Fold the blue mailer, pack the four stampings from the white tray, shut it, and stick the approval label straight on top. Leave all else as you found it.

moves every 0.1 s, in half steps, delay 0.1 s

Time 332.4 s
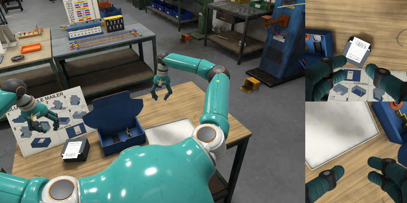C537 R501675490490599496401491513033t500475645i512524647m488524646e563619444 L382648409506598521408514462026t500522646i512479647m488479646e353612330

B527489499
B532487499
B526489500
B512495500
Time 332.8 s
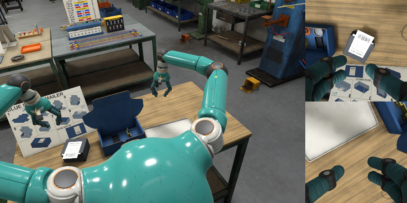C537 R501675501490599496401491513033t500475645i512524647m488524646e564619454 L383648420506598521408514463026t500522646i512479647m488479646e353612340

hold
hold
hold
hold
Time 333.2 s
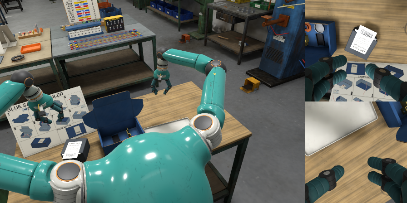C537 R501674503490599497401490513033t500475645i512524647m488524646e564619458 L383647422506597521408514463026t500522646i512479647m488479646e353611344

hold
hold
hold
hold
